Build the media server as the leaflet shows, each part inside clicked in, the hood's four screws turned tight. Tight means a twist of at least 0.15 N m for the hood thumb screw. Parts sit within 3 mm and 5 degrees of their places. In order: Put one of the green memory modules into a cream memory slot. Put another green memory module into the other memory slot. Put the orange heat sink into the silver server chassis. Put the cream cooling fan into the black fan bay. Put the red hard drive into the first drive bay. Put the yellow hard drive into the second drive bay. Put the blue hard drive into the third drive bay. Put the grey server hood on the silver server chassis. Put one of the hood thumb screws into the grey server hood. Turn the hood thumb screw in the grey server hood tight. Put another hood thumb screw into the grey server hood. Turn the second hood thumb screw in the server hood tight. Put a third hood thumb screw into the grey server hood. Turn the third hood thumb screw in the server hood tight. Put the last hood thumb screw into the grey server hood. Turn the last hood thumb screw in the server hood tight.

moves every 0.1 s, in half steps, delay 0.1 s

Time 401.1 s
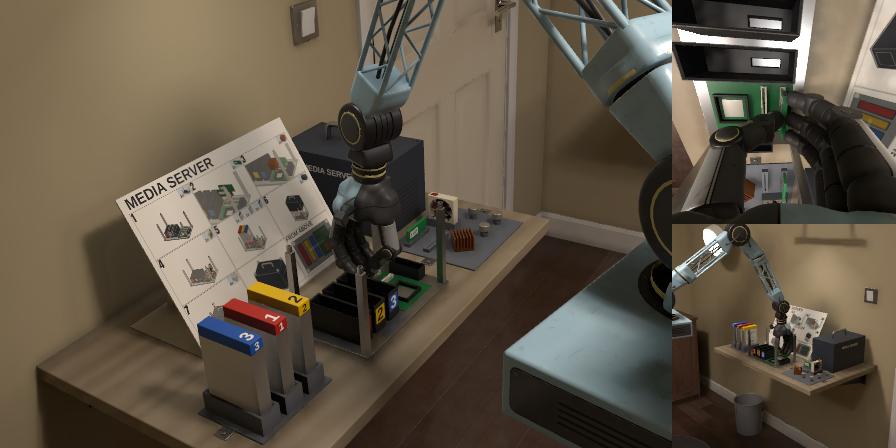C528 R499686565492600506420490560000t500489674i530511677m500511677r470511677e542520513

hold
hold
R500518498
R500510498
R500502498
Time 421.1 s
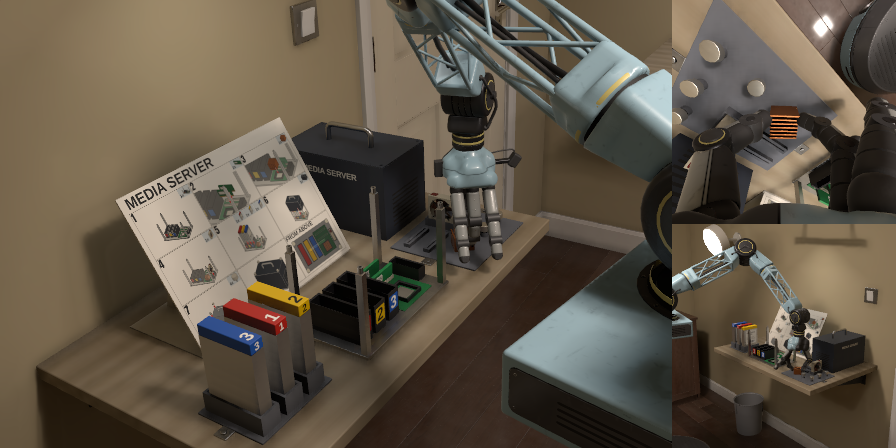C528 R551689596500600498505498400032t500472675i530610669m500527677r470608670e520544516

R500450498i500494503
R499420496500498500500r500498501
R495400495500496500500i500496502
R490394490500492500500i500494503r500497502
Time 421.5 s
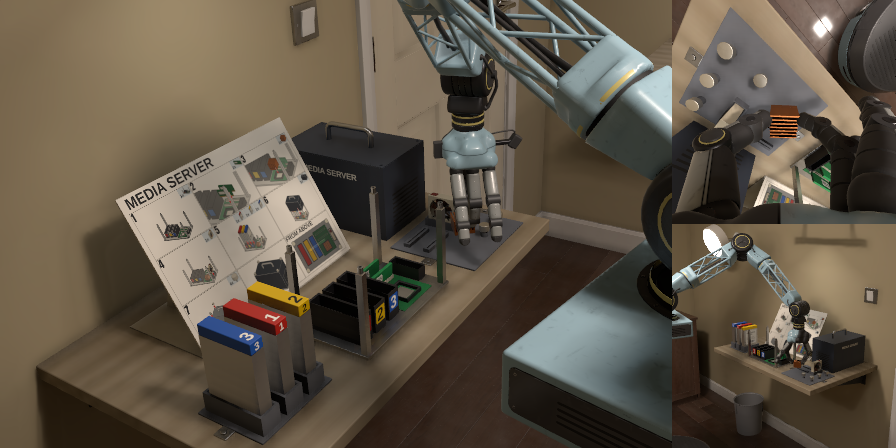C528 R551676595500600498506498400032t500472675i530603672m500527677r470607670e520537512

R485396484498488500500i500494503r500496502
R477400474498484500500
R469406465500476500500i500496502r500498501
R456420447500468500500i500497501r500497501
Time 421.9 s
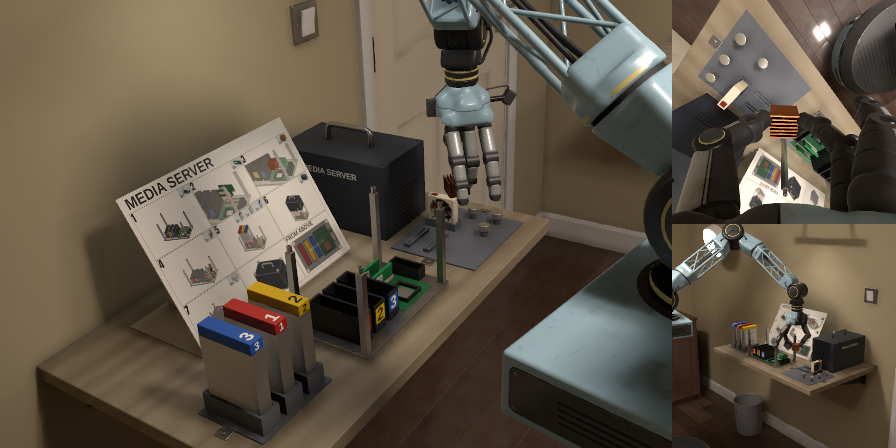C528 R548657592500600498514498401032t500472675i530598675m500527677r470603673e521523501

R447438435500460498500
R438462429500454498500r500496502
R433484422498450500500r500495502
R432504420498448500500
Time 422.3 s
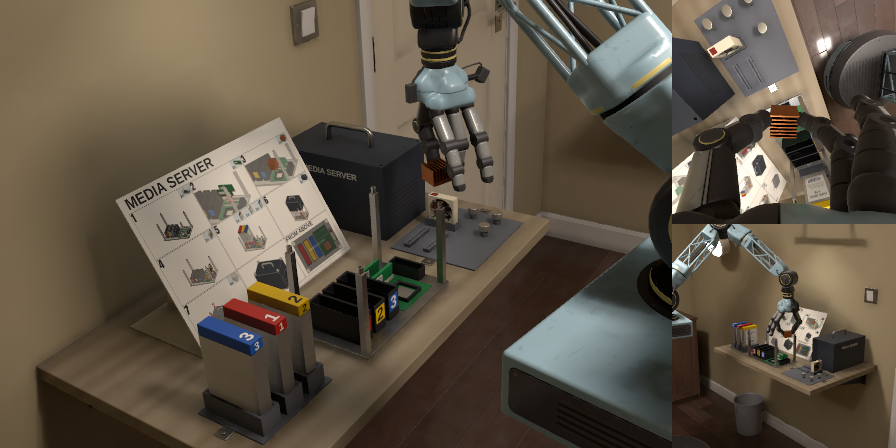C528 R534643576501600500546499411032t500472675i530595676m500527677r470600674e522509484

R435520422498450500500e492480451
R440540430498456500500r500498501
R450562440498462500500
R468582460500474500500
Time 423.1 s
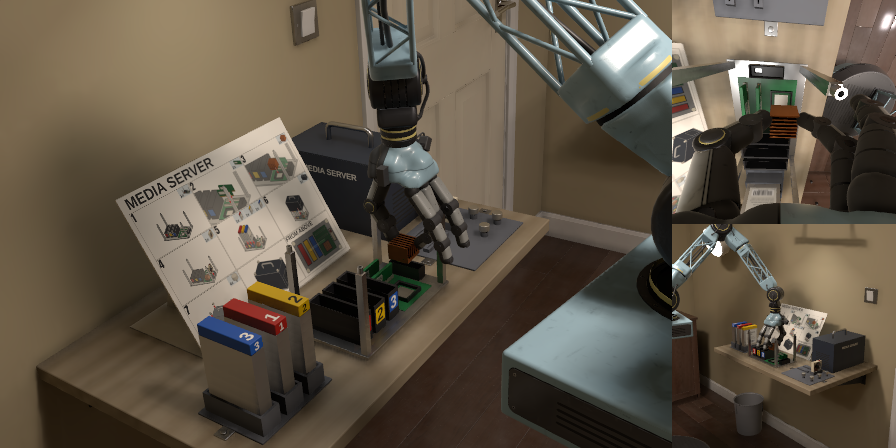C528 R517671556503600499581498441032t500472675i530595676m500527677r470595676e515513480

R500554500
R500534500
R500520498
R502508500
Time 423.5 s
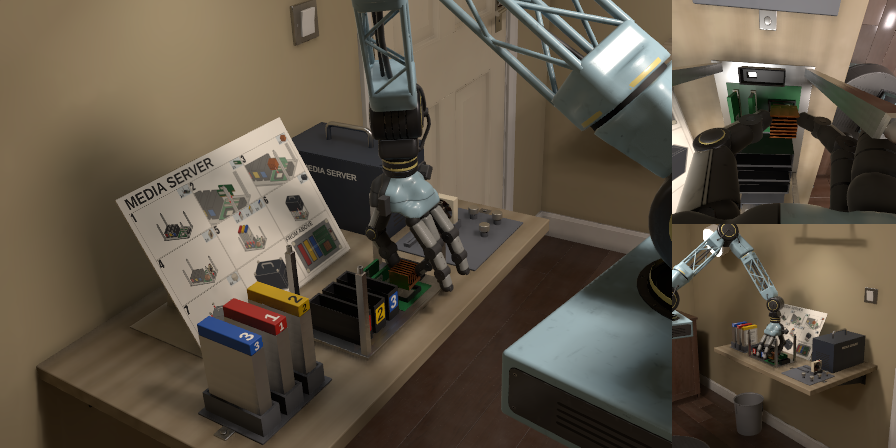C528 R517682556502600499581498441032t500472675i530595676m500527677r470595676e512520487

R502502500
hold
hold
R498500502495500503500
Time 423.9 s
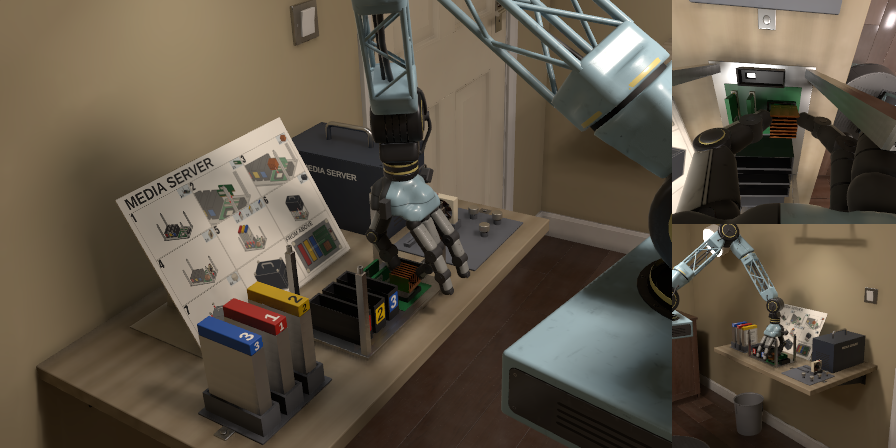C528 R517683556502600499580498441032t500472675i530595676m500527677r470595676e512521488

R496504501493502505500
R497510503493502505500
R496510501495500503500
R498508502498500502500
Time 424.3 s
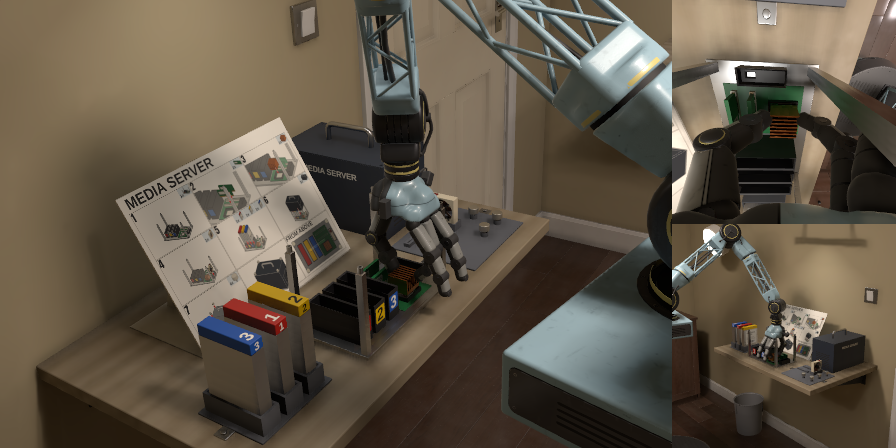C528 R517685556499600495580498440032t500472675i530595676m500527677r470595676e513522491

R500508500
hold
hold
hold
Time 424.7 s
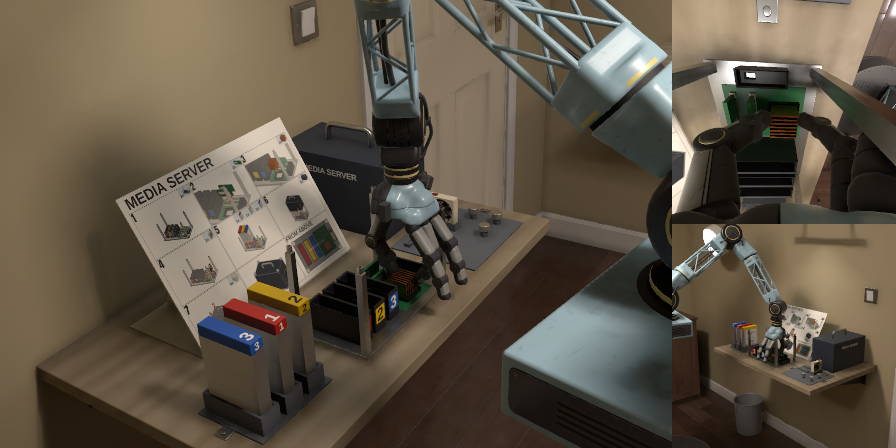C528 R516686556499600494580497440032t500472675i530595676m500527677r470595676e513524493

R500500498t500521493m500467487
Rt500501500m500499500
Rt500499500m500500501
Rm500500499
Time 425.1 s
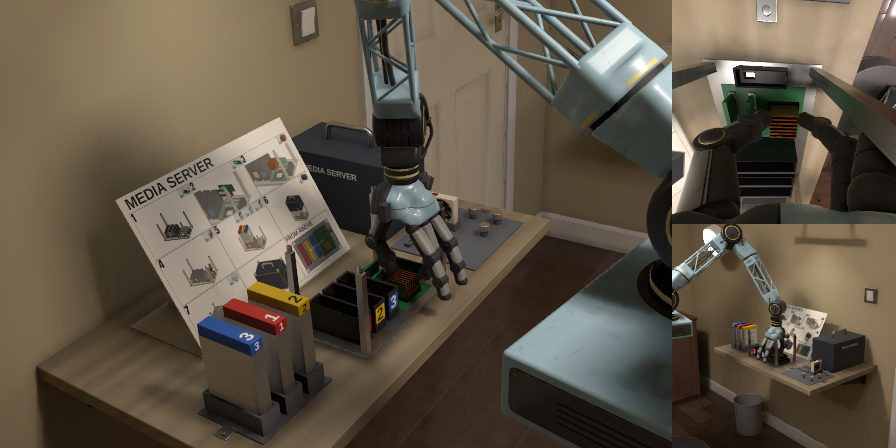C528 R516686556499600495580497440035t500470675i530595676m500529678r470595676e513524493

Rt500500499m500500499
Rt500500499
Rt500496500i500502499m500504500r500502499
Rt500493500i500515492m500506500r500515492
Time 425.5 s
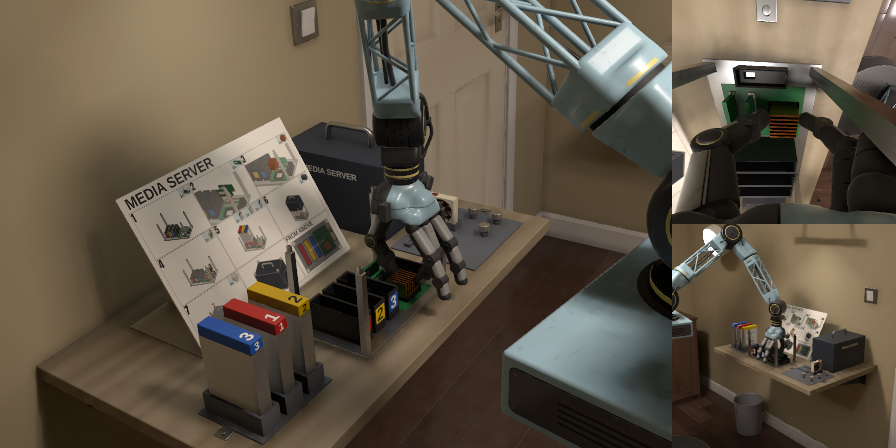C528 R516686556499600494580497440038t500469675i530595676m500530677r470595676e513524493

Rt500492501i500517491r500520489
Rt500491501i500516490r500519488
Rt500492501i500516489r500515489
R498498502t500492501i500513490r500511491
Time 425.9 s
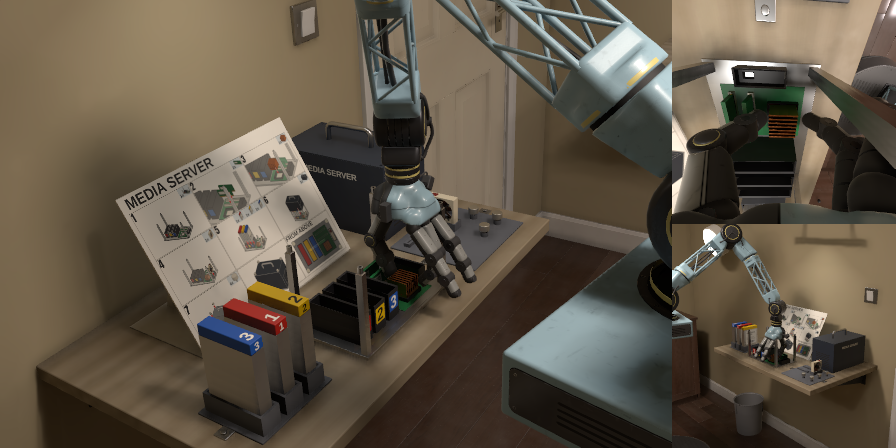C528 R517686556499600494580497440047t500465675i530610668m500536678r470613667e513523493

R496498499i500510492m500500501r500508493
R493498494504498499500t500493502
R490500490507498497500i500505496
R486500487507498497500m500499500
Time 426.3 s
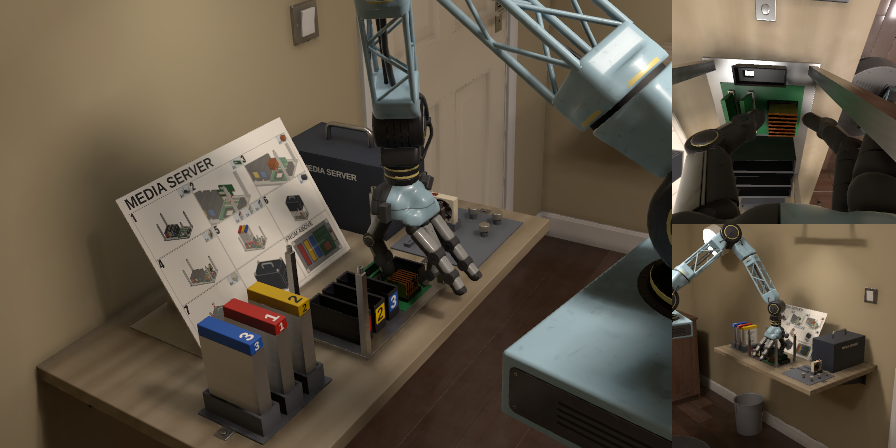C528 R516686555500600496580498440052t500461676i530621660m500536678r470623658e513523492

R490500492i500504497
Rt500496501i500501499r500501500
R496500501500500498500
hold
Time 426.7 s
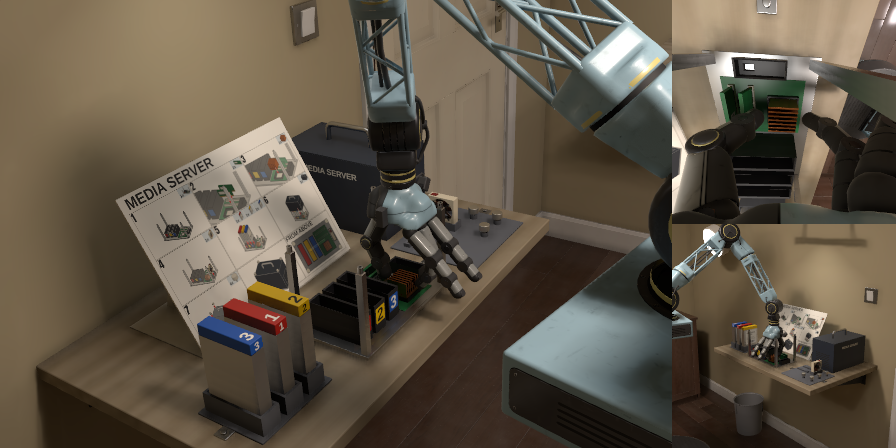C528 R515686554501600499580499440052t500460676i530625657m500536678r470625657e512522489

Rt500497500
Rt500497500i500502498
Rt500503500i500502498m500496500
Rt500505500m500495500
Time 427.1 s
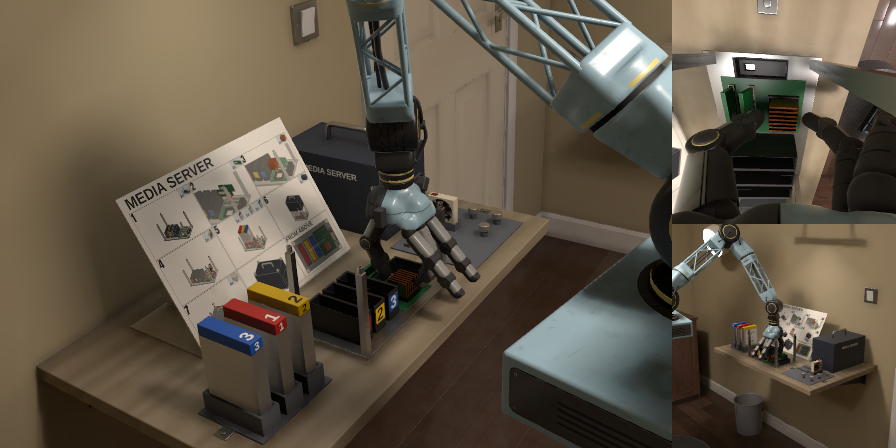C528 R515686554501600499580498440051t500461676i530623659m500536678r470625657e511522488

R498500500t500505500m500495500
Rt500506500m500495500
Rt500506500m500495500
Rt500506500m500495500
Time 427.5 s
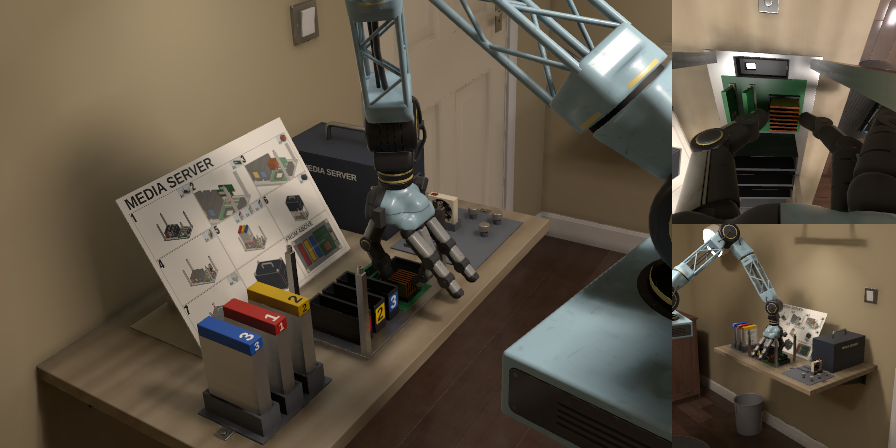C528 R514686554501600499580498441040t500467676i530622659m500530678r470625657e511523488

Rt500506500m500500499
Rt500515495i500500499m500477492r500498502
Rt500529488i500497502m500455478r500495505
Rt500540479i500494505m500440463r500492507
Ri500494505m500442463r500492507
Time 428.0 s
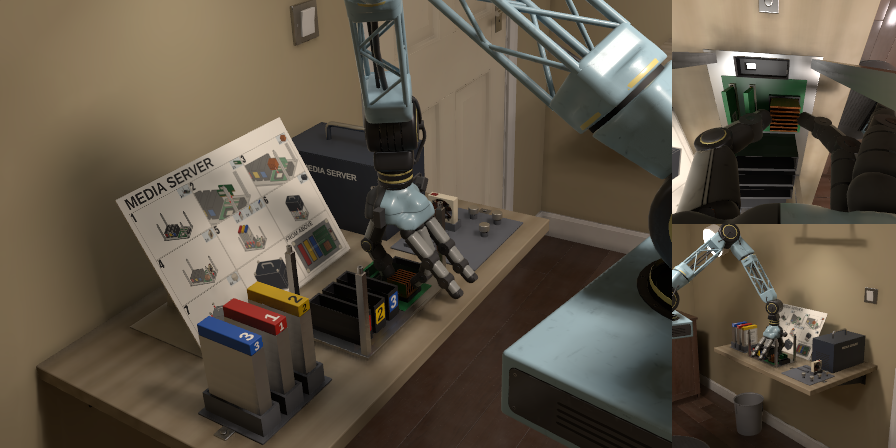C528 R514686554501600499580498441033t500471676i530619662m500528678r470623659e511523488

Rt500539480i500495504m500441463r500492506
Ri500496503r500491506
Ri500496503r500493505
Rr500492505
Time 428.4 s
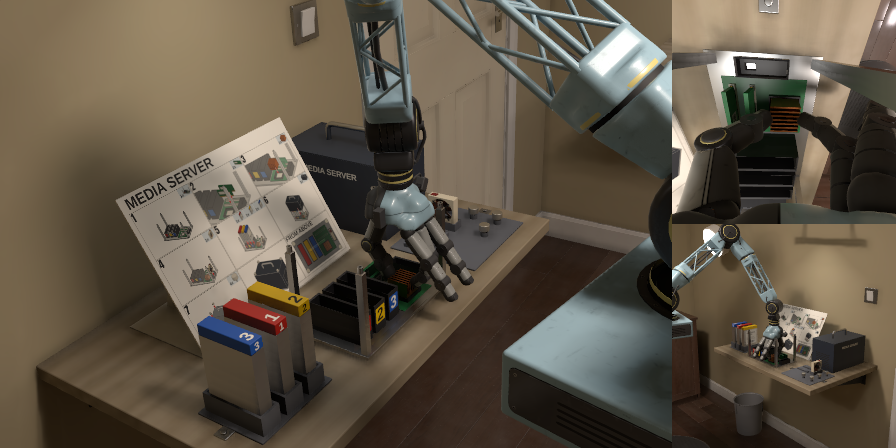C528 R514686554501600499580498441032t500472675i530612668m500528678r470612667e511523488

Rr500492505
hold
Ri500499501r500495503
hold
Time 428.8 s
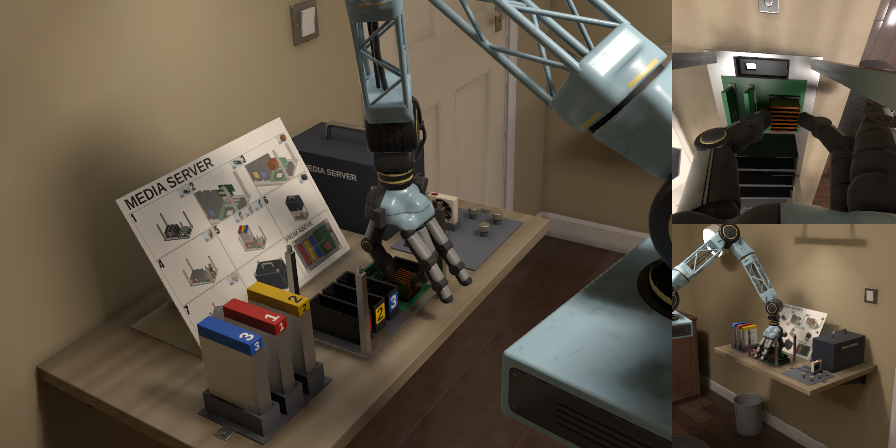C528 R514686554501600499580498441032t500472675i530609670m500528678r470604672e511523488

hold
hold
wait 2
R500506500
R500516500
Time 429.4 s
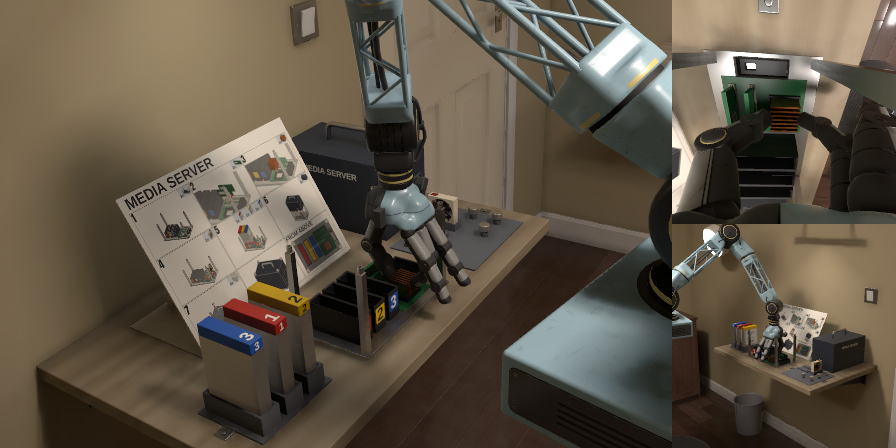C528 R514686554501600499580498441032t500472675i530606671m500528678r470601674e511523488

R500522500
R500528500
R500528498
hold
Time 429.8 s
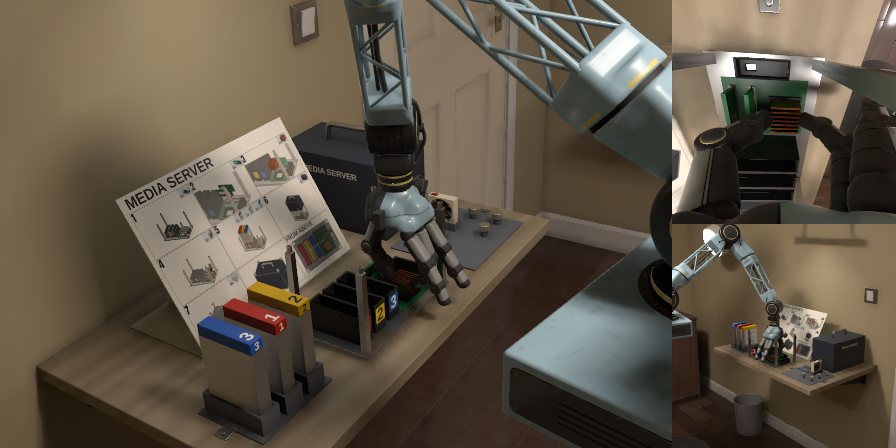C528 R514687554501600499580498440032t500473674i530606671m500528677r470601674e510524489

hold
R500514498
R500504498
R502498498
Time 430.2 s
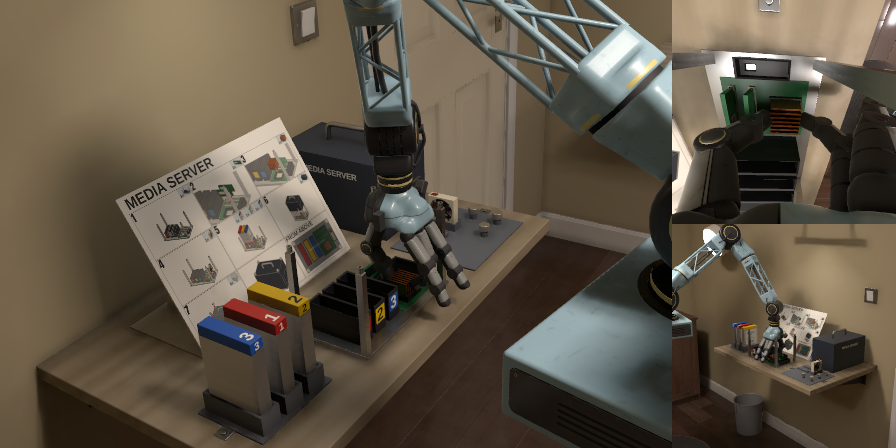C528 R514688554501600499580498440032t500473674i530606671m500528677r470601674e510524489

R502492498
hold
R500494500
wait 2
R502496498t500521492i500501499m500466486
Rt500499500i500501500m500499500
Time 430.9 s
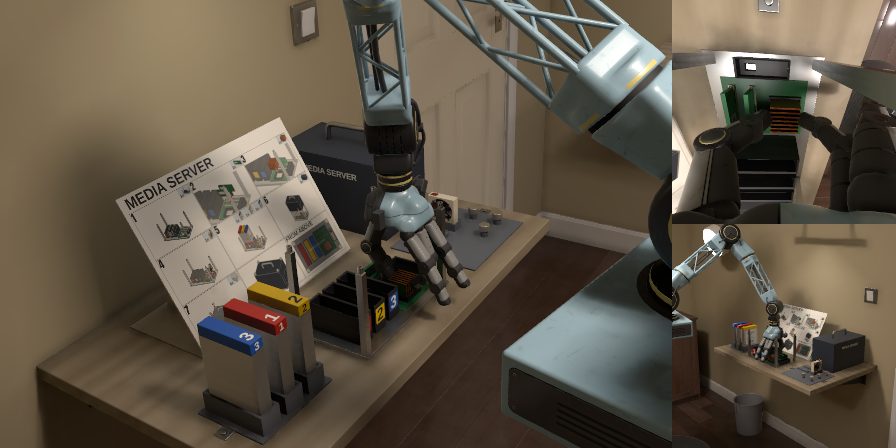C528 R514687554502600498580498440032t500472675i530606671m500528678r470601674e510524489

R505494497m500500501
R505492497i500501499m500501500
R502484498t500501499
R502476498i500499501m500501499
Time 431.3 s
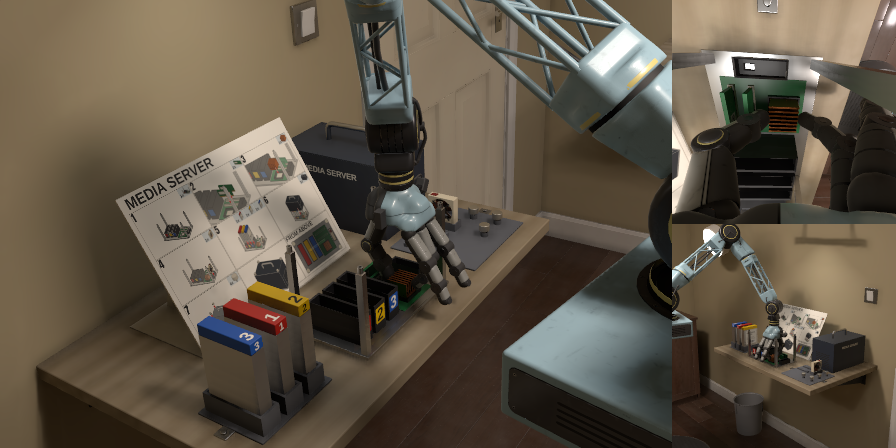C528 R515686554501600499580498441037t500468676i530606671m500529678r470601674e511523488

R500470498t500499499i500498502m500503500
R500472500i500502499r500503498
R500484500t500497501i500511492m500503500r500513492
R500494500t500497501i500509493r500514491
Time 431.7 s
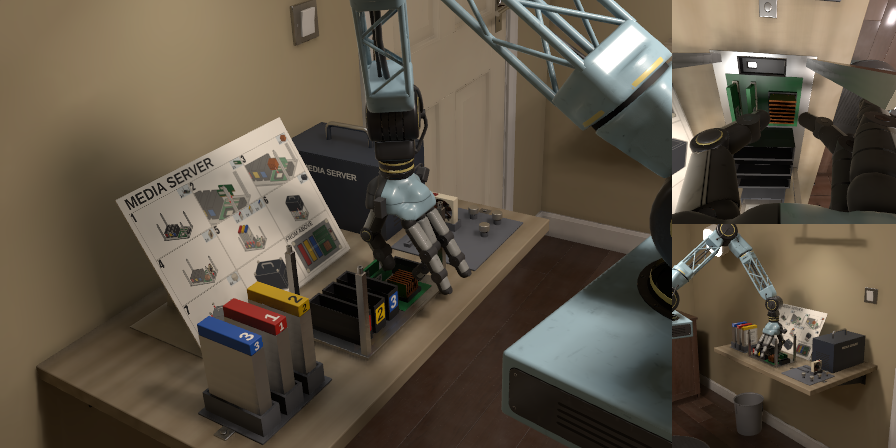C528 R515680554501600499580498440039t500468675i530605672m500531678r470601674e512519485

Ri500513490r500513491
Ri500511491r500509493
Ri500509493r500509492
Ri500505496r500508493
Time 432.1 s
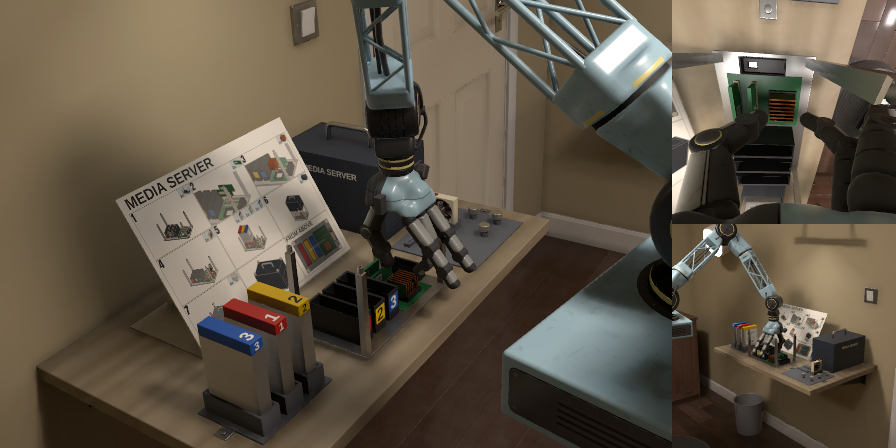C528 R515680554501600499580498441043t500466675i530617664m500533678r470616664e512519485

Ri500505496
R498502500i500505495
hold
Ri500504496
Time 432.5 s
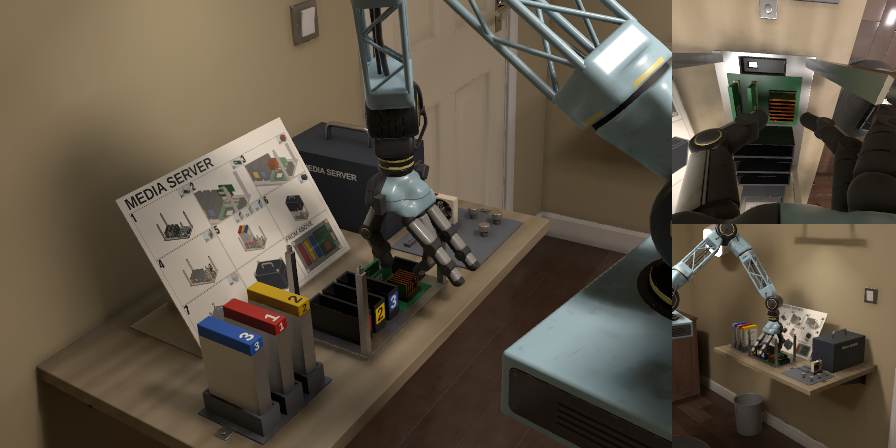C528 R515680554501600499580498441043t500466675i530621660m500533678r470624657e512519485

Ri500503497
Ri500503497
Rt500496502i500501499m500503501r500499501
Rt500482505i500494504m500517504r500491507
Rt500462506i500485510m500537505r500479515
Rt500450500i500477513m500544501r500471518
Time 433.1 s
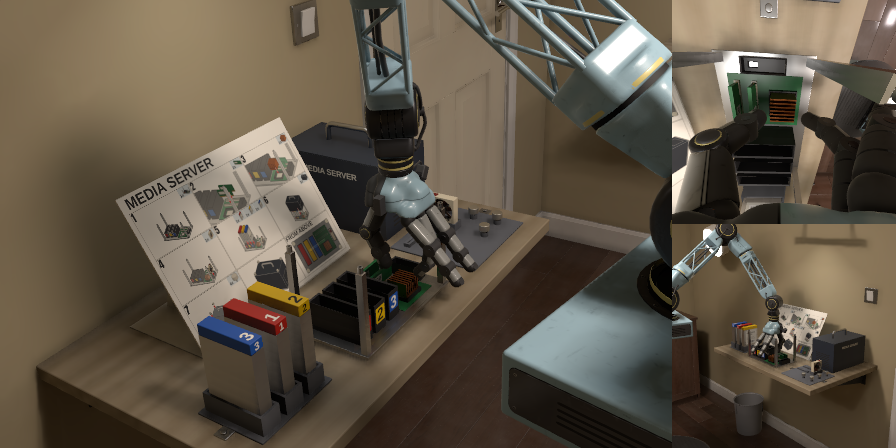C528 R515680553501600499580498441052t500461677i530617664m500537679r470622659e512519485

Ri500482509m500541496r500475514
Rm500526495r500484508
Rt500486495i500495501
hold
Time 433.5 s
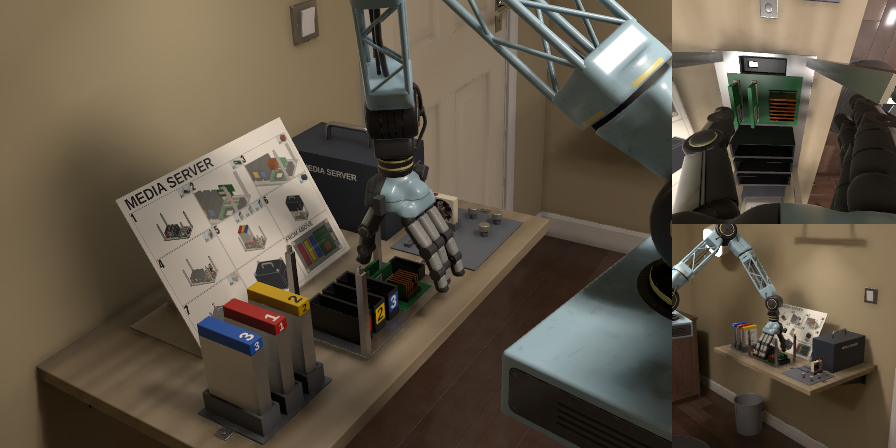C528 R515680553501600499580498441147t500415679i530593678m500586680r470593677e512519485

hold
R502478502t500500499i500496500m500497500r500496500
R501452504500498500500t500505500i500493500m500493500r500493500
R504428509500492500500t500509500i500491500m500490500r500490500
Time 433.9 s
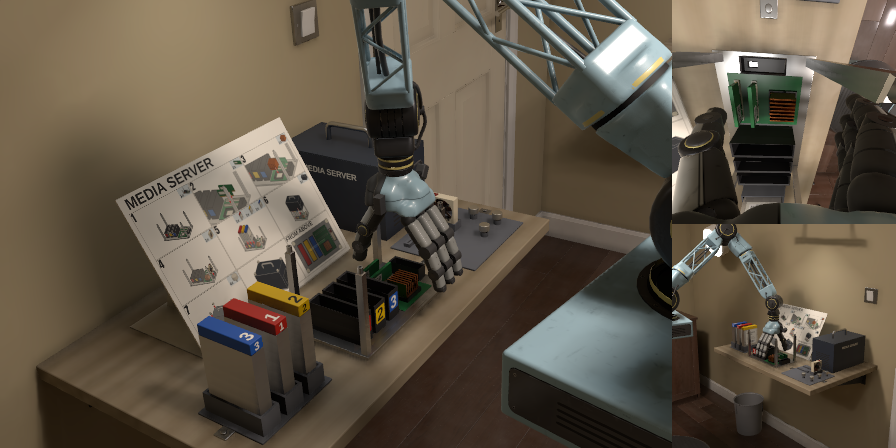C528 R515678554501600499580498441152t500409676i530589678m500590679r470590678e512518484

R508414518500486500500t500511500i500490500m500490500r500490500
R513410534500478500500t500510500i500490500m500490500r500490500
R518416547500470500500t500508499i500489499m500490499r500490499
R525432563500460500500t500507499i500489499m500490499r500489499
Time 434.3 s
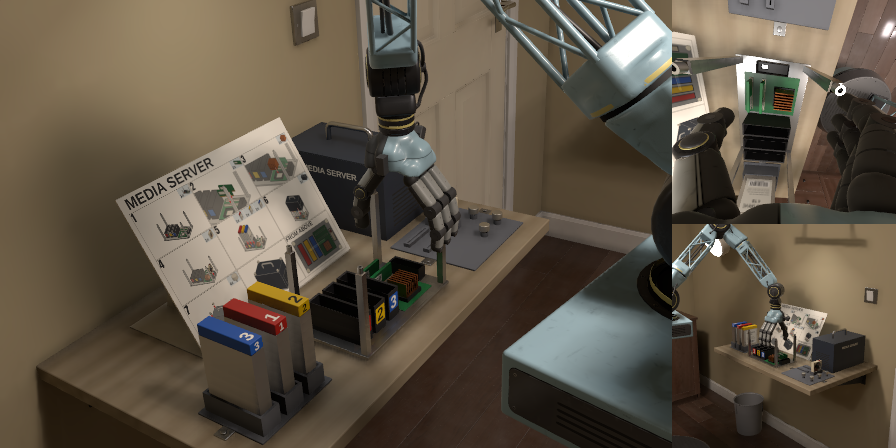C528 R516661558501600499586499449133t500420676i530577678m500577679r470577679e518509478

R529446574500450500500t500506500i500489500m500490500r500489500
R533462583500444500500t500507500i500490500m500490500r500489500
R534474589500440500500t500507500i500494500m500490500r500494500
R537488592500438500500t500509500i500495500m500496500r500495500
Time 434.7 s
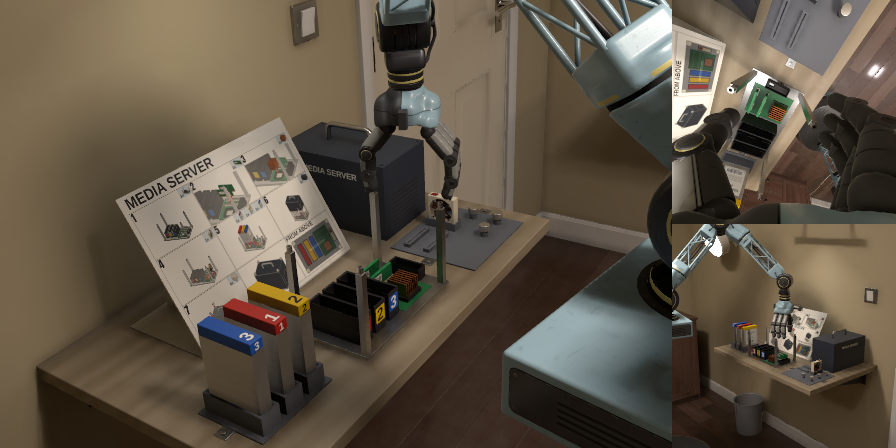C528 R523648573501600500599499483114t500427676i530563678m500565678r470564678e528505484

R537496592502438500500t500509500i500496500m500496500r500496500
R537500594502438500500t500501500r500497500
R535500592502438500500t500515500i500489500m500489499r500489500
R537504592502438498500t500500499i500499500m500499500r500499500
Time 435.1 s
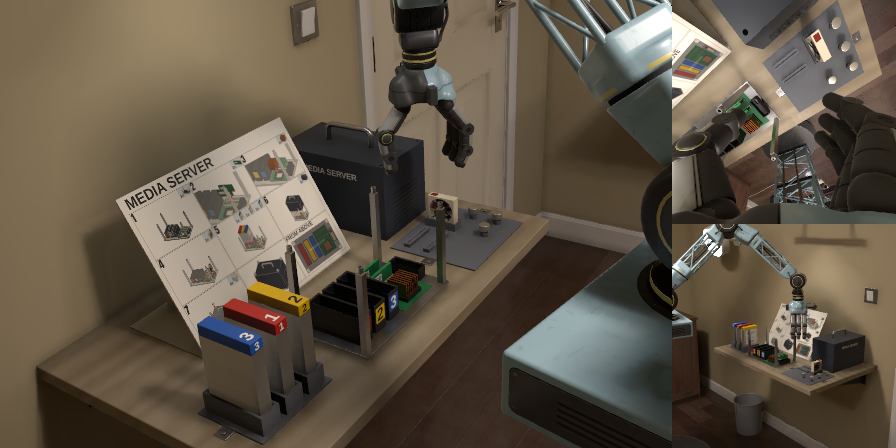C528 R531646593502600501595498530099t500436676i530558678m500558678r470558678e536510499

R538510590502438498500t500503500
R533526585502442500500t500499499
R528546576502450500500t500501500
R520570549502468500500
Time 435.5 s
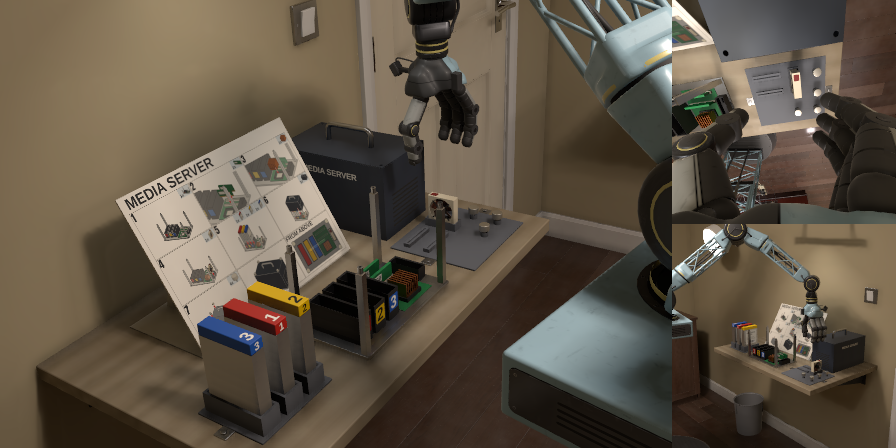C528 R539649613502600502571497570094t500439676i530556678m500557678r470556678e545519514

R508586520502486500500
R501578504502496500500
R498558498
R498530498
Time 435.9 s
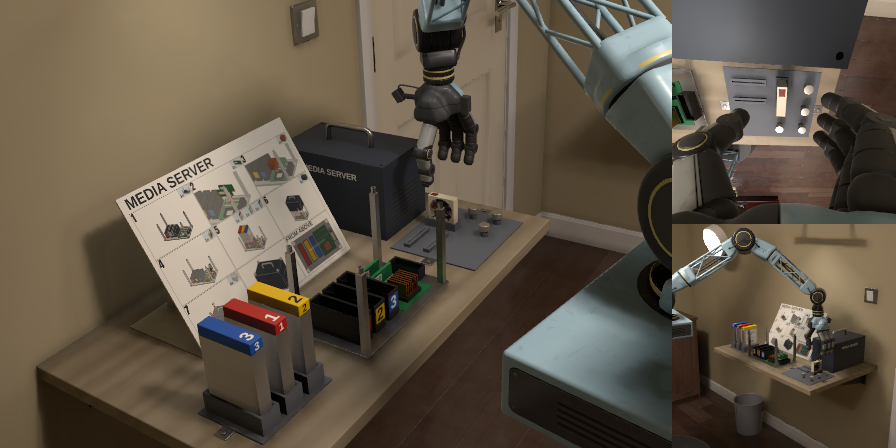C528 R542665620502600503559497581094t500440676i530557678m500557678r470557678e547530524

hold
R500500498
hold
hold
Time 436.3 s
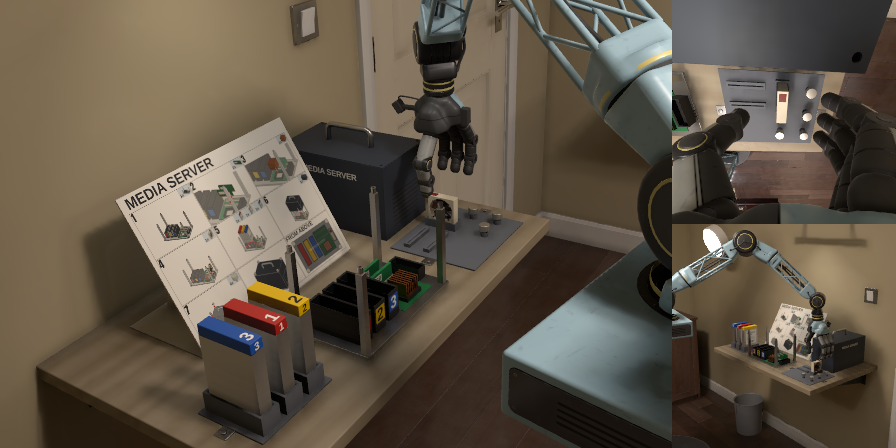C528 R542669620502600503559496580093t500440676i530557678m500557678r470557678e547532525

hold
R498522498t500504500i500496500m500497500r500496500
R499544496500500498500t500508500i500493500m500493500r500493500
R501548496t500511500i500490500m500490500r500490500
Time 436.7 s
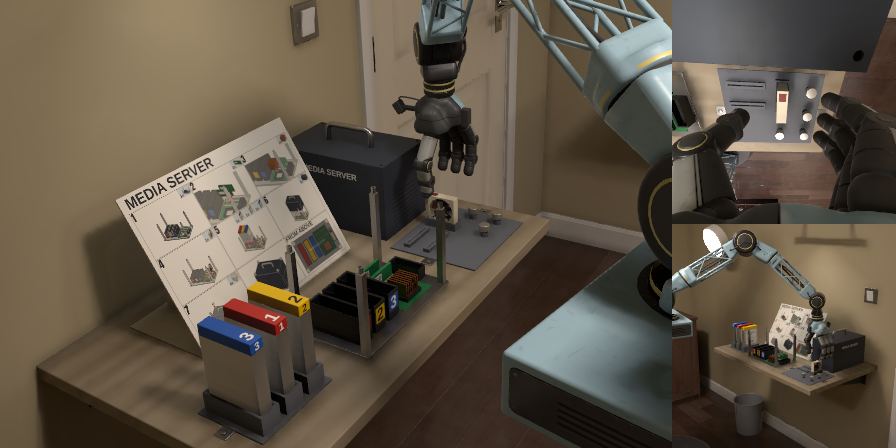C528 R542670620502600503559496580093t500440676i530556678m500557678r470556678e547532525

R500534498t500511500i500489500m500489500r500489500
R500518498t500511500i500488500m500489500r500488500
Rt500511500i500488500m500488500r500488500
R500500500t500512500i500488500m500488500r500488500
